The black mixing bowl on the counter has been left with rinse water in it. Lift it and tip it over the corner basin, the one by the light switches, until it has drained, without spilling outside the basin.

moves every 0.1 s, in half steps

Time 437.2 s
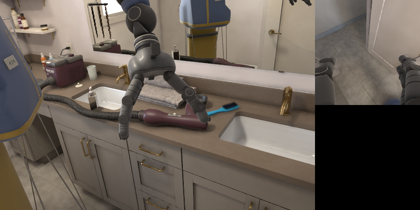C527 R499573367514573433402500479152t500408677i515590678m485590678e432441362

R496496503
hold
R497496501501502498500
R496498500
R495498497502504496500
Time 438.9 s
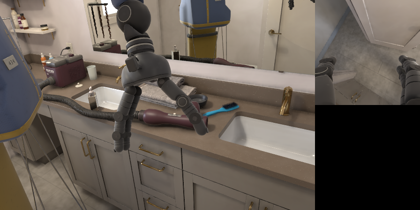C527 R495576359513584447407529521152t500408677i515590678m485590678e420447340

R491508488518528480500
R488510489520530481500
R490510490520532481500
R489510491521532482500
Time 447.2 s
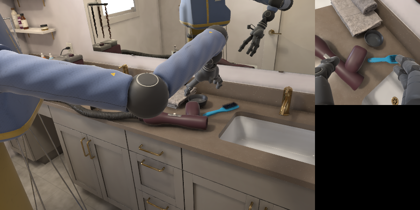C527 R545630538491581558595490530142t500417676i515581678m485581678e486569399

R522536601495492513500e521460649
R517540594496492511500e515448643
R512538577497494510500e505456628
R506532556497496505500
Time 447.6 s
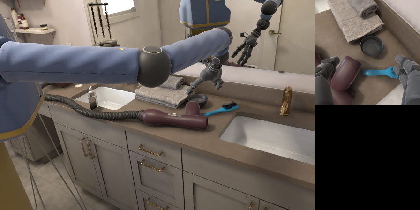C527 R549639556480581554594500535142t500417676i515581678m485581678e489560428

R497526535
R493518517
R494508506
R496498503500500500500
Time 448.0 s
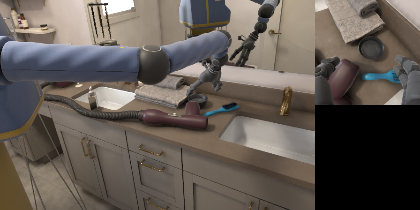C527 R549643559480582554593500536142t500417676i515581678m485581678e488560435

hold
R495498504
hold
hold
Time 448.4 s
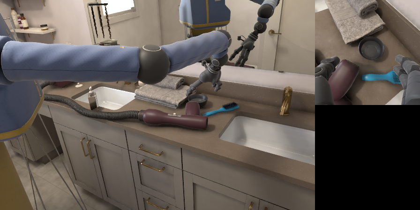C527 R549643560479582554593500536142t500417676i515581678m485581678e488560436

hold
R496498500
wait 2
R497498501
Rt500501500i500499500m500499500
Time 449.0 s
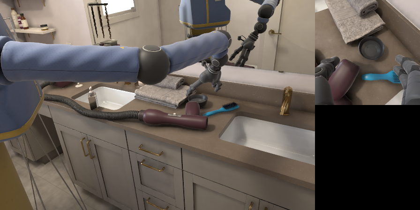C527 R549643559479582554593500536142t500417676i515581678m485581678e488561436

R496500507
R493504517
R492514532
R489524544
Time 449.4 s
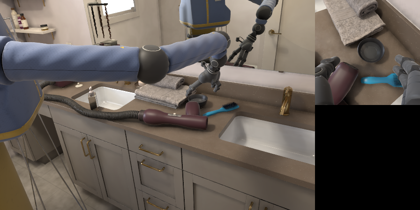C527 R548645564479582554593500536140t500418676i515580678m485580678e488561439

R486534554
R484540553t500502500i500499500m500499500
R485546549t500503501i500498500m500498500
R483550543t500501500i500499500m500499500
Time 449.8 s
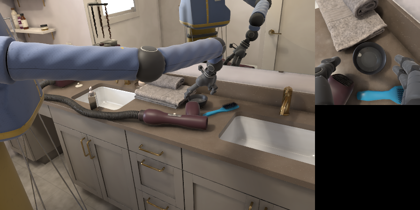C527 R546655575479582554593501536136t500420677i515579678m485579678e485565452

R485546535t500503501i500498501m500498501
R487538527t500501500i500499500m500499500
R488532521
R489530519t500505501i500496501m500496501
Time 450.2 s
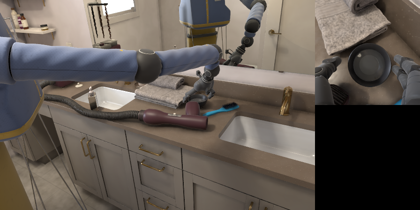C527 R544663580479582554593500536134t500421677i515577679m485577679e482569460

R490526518t500504500i500496500m500496500
R491518513
R493510508t500502499i500498499m500498499
R495502502i500497499m500497499
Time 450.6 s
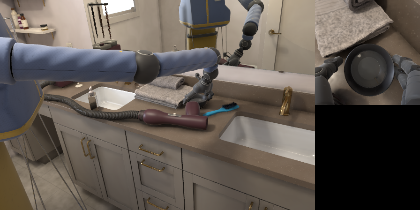C527 R543667583479582554593500536125t500426677i515573678m485573678e480571465

Rt500502499i500497499m500497499
Rt500503500i500496500m500496500
R496498500t500503500i500495500m500495500
Rt500503500i500495500m500495500
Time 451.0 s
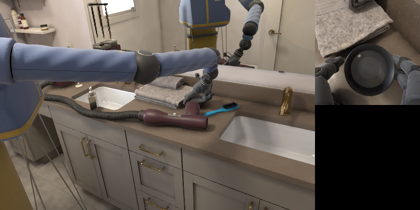C527 R543667582479582554593500536117t500429677i515568678m485568678e480572464

Rt500503500i500495500m500495500
Rt500503500i500495500m500495500
Rt500503500i500495500m500495500
Rt500504500i500495500m500495500
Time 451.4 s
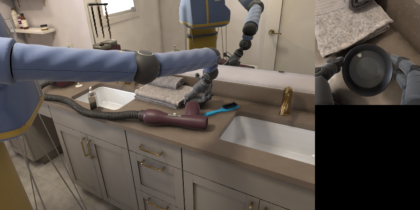C527 R543667583479582554593500536108t500432676i515563678m485563678e480572464

Rt500504500i500495500m500495500
Rt500504500i500499500m500499500
Rt500504501i500496501m500496501
Rt500510501i500491501m500491501
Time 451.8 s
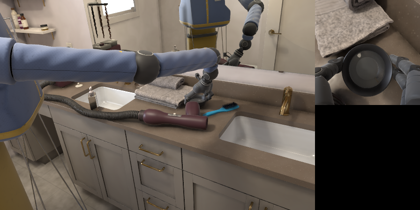C527 R543667583479582554593500536105t500434677i515562678m485562678e480572464

Rt500515501i500486500m500486500
Rm500487500
R496494500t500516500i500486499m500486499
R496486500
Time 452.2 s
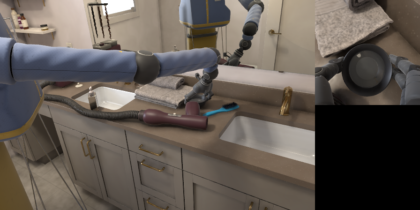C527 R543667582479582554593500536103t500435677i515560678m485560678e480572464

R496472500t500516500
R496454500e505472498
R496436500
R496420500
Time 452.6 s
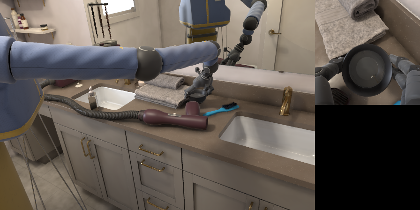C527 R543657582480582554593500536103t500436676i515561678m485561678e482567460

R493418501
R496424500
R495440502
R496458503
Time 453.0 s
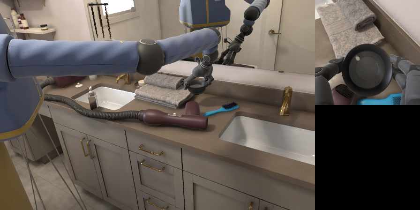C527 R543643582480582554593500536103t500436676i515561678m485561678e485560456

R496474503
hold
hold
hold
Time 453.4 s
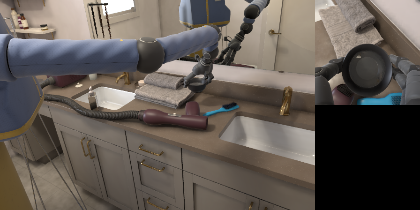C527 R543641582479582554593500536103t500436676i515561678m485561678e485559456

hold
R496496500
hold
R499496497
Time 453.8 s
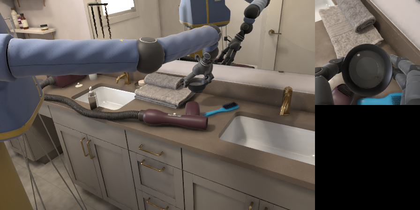C527 R543641582479582554593500536103t500436676i515561678m485561678e485559456

R505496491
R512496482
R524494465
R537492450500502500500
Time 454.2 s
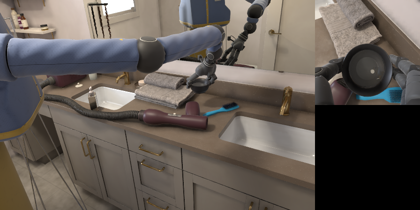C527 R548640577479582554593500536103t500436676i515561678m485561678e485558455

R549492431500506500500
R556496419500508500500
R556498414500510500500e508490468
R557500413500512500500
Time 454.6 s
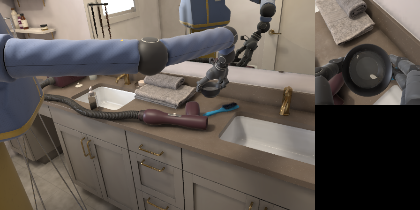C527 R560640560483581555596500530103t500436676i515561678m485561678e487557446

R555502412498514499500
R554508411498516499500
R552510410498518499500
R551514407500520500500
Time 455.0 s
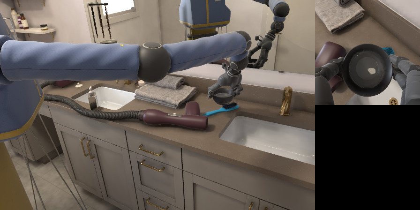C527 R573642540490582557598500518103t500436676i515561678m485561678e489558433

R550516409500520500500
R549522411500522500500
R547524414500524500500e499518456
R548532412498524499500e497516460
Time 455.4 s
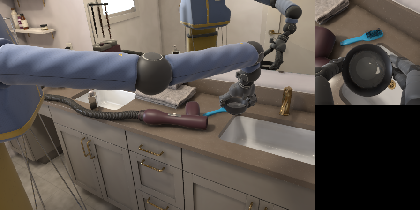C527 R584648521499582558600501501103t500436676i515561678m485561678e489562420

R547534414499524497500e496524466
R547540419501524498500e495530479
R548550421500524500500e495528497
R548556429498522499500e497524519
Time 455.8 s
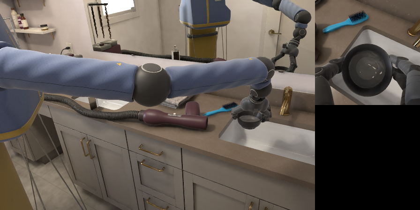C527 R596658503508582557599501484103t500436676i515561678m485561678e488567412

R549562436496520498500e498520545
R544558449495516497500
R533550465490510497500
R524540477487506495500e495502621
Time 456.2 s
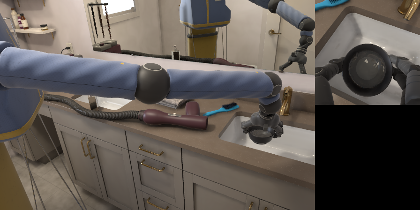C527 R606671493514584553597499475103t500436676i515561678m485561678e487570423

R519530486485504494500e491502620
R516520488479502493500e490502597
R512506495474500490500e491498570
R503498499471500491500e500488534
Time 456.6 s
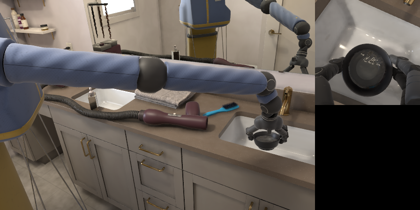C527 R611677490519590540596491475103t500436676i515561678m485561678e486569440

R496490503473500492500
R490486501473500492500e501482519
R486484504473500492500e498486529
R489482503473498492500e494488545
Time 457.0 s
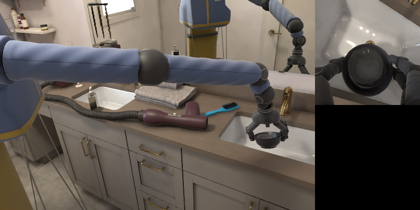C527 R612675490524595522596481478103t500436676i515561678m485561678e487564440

R487484507474498493500e489500565
R490484506474496493500e486504572
R490484506476494494500e484508575
R490482506476494494500e481510576
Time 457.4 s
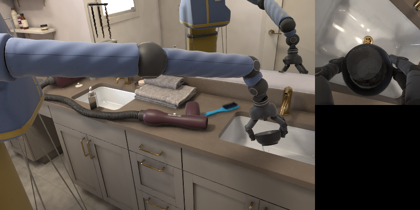C527 R612672491528596506595473486103t500436676i515561678m485561678e486561448

R488484505475494491500e481518572
R488484505475492491500e479518566
R485488506475492491500e481518560
R487484507475492491500e480516557
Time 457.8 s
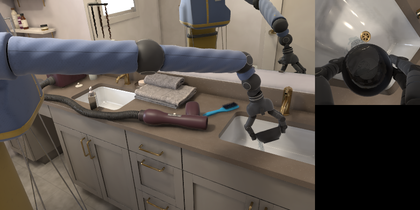C527 R612670492535593491594465497103t500436676i515561678m485561678e484560457

R484484507477492492500e479518550
R484482505477490492500
R481482506478490490500
R479478505475490488500
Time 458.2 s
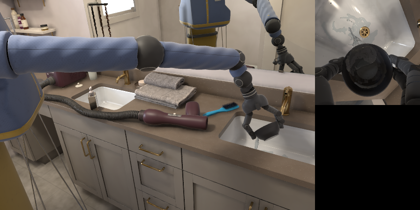C527 R611667494542588479591459510103t500436676i515561678m485561678e484558459

R480476507473488487500
R479476513471486486500e493504517
R479472513470486484500
R475474512469486481500
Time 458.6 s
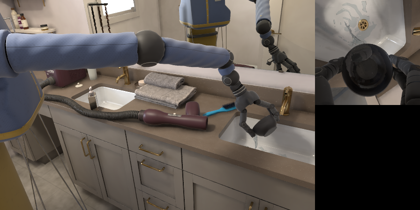C527 R608662496554577467584453528103t500436676i515561678m485561678e485553457

R474474513469486481500
R473476515469488481500e491514525
R475474516469490478500e489528528
R474480513469490478500e487534532
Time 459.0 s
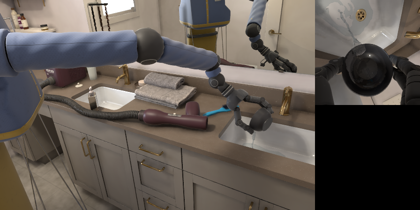C527 R603656498568559457573450546103t500436676i515561678m485561678e485552459

R474484513469492478500e484536537
R477488513471494477500e479550546
R479494513473496478500e478558545
R486494508479500484500e479554539
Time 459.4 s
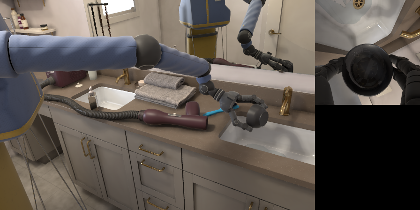C527 R600654501577540451563450559103t500436676i515561678m485561678e482558465

R489498508487500491500e483546527
R495496502494500494500
R496498500
hold
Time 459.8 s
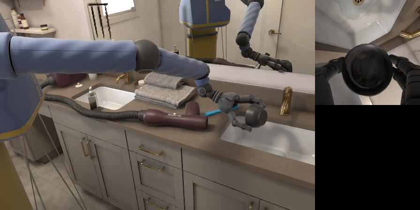C527 R599654501579535449562451561103t500436676i515561678m485561678e481562467

hold
hold
hold
hold
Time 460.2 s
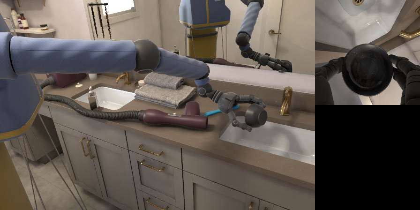C527 R599654501579535449562451561103t500436676i515561678m485561678e481562467

R498494499
hold
hold
hold
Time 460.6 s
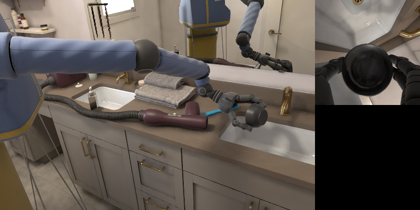C527 R600654501579535449562450561103t500436676i515561678m485561678e481562467

R498496499505500503500
R500496496510500508500
R506496489519500515500
R506498489525498521500
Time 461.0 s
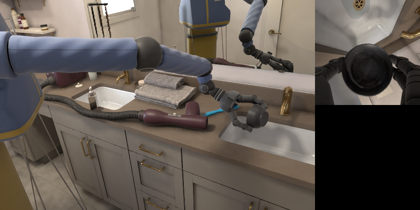C527 R601654499575546453566450556103t500436676i515561678m485561678e483559461

R508494486529498525500
R506492489531498526500
R506490494531496526500
R503486499531496526500
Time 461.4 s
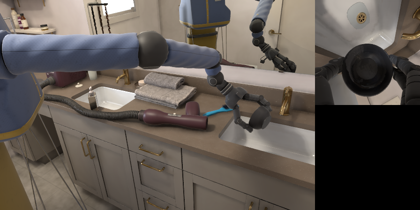C527 R602654498566568466574451547103t500436676i515561678m485561678e488552445

R498480504531496526500e510478444
R494478511529494525500e508478448
R489474517529494525500
R486472522531494526500
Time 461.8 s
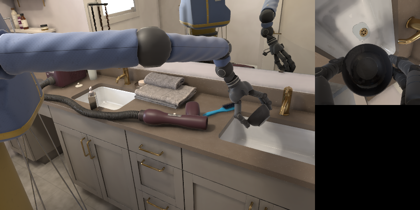C527 R601651501552584484581456539103t500436676i515561678m485561678e490546433

R481470531531494526500
R474470538528494527500
R467470548528494527500
R460470556528494527500
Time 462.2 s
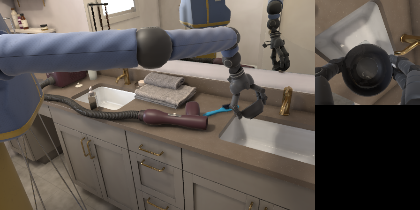C527 R595645510536593505587465534103t500436676i515561678m485561678e491545427

R454472564528494529500
R450474571528494529500e497506530
R443476578529494530500e499508536
R439478583528494529500
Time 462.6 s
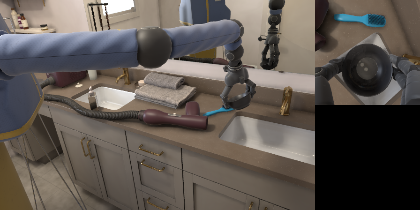C527 R584641525516596525592477532103t500436676i515561678m485561678e490545429

R437482586526494528500
R435484590524494527500
R433490589522496526500
R433492589521496523500
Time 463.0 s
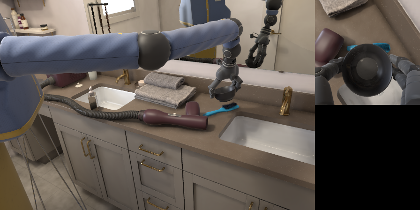C527 R571638544497591541594489532103t500436676i515561678m485561678e489549437

R433494589519496520500
R434498587515496518500
R432504590514494517500e483518568
R433506589513496514500e488518564
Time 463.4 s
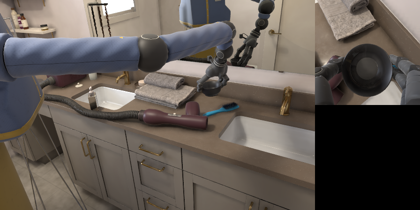C527 R557638563484585551594497535103t500436676i515561678m485561678e488554447

R433516589510496510500e483526559
R437530582507498508500
R446550569
R458564552
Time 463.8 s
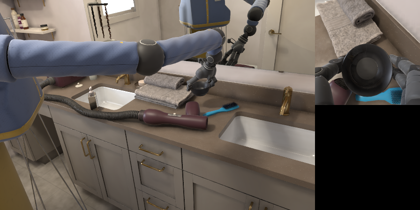C527 R546647579479582554593500536103t500436676i515561678m485561678e485561456

R472580530
R485582515
R493568505
R495548502
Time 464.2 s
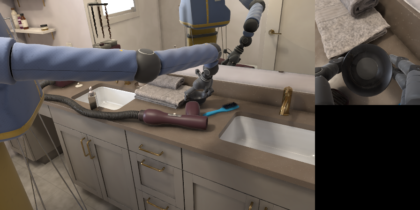C527 R543663583479582554593500536103t500436676i515561678m485561678e481570462

R496530500
R496522500
R496510500
hold
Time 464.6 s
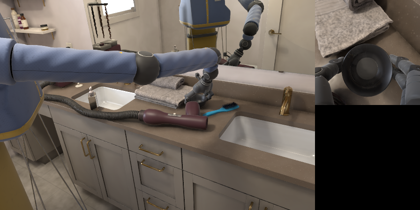C527 R543667582480582554593500536103t500436676i515561678m485561678e480572464

R496498500
hold
hold
hold
